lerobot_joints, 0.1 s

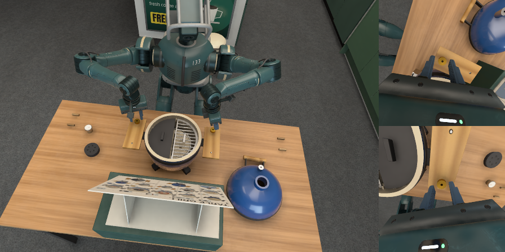R joints 115 44 -92 102 -69 101 -142, 431 -184 990, 1 0 -100, 38 -93 0, 35. L joints 129 31 -110 95 -62 103 -20, 429 175 1008, -5 23 -97, 98 22 0, 35. Torso joints 256. Base. Camera 1043 63 1879, -56 0 -83, -9 99 5
{"right_j1.pos": 115.0, "right_j2.pos": 43.6, "right_j3.pos": -91.6, "right_j4.pos": 101.6, "right_j5.pos": -69.3, "right_j6.pos": 101.2, "right_j7.pos": -142.3, "right_grip.pos": 32, "left_j1.pos": 129.3, "left_j2.pos": 30.9, "left_j3.pos": -109.8, "left_j4.pos": 95.1, "left_j5.pos": -61.6, "left_j6.pos": 102.8, "left_j7.pos": -19.9, "left_grip.pos": 32, "t1.pos": 256.2, "forward.pos": 0.0, "left.pos": 0.0, "turn_left.pos": 0.0}

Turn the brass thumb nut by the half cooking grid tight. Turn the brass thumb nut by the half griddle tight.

{"right_j1.pos": 114.9, "right_j2.pos": 43.6, "right_j3.pos": -91.7, "right_j4.pos": 101.6, "right_j5.pos": -69.3, "right_j6.pos": 101.2, "right_j7.pos": -142.3, "right_grip.pos": 32, "left_j1.pos": 129.7, "left_j2.pos": 30.8, "left_j3.pos": -111.8, "left_j4.pos": 92.6, "left_j5.pos": -57.5, "left_j6.pos": 102.0, "left_j7.pos": -4.5, "left_grip.pos": 32, "t1.pos": 256.7, "forward.pos": -0.1, "left.pos": 0.0, "turn_left.pos": 0.0}
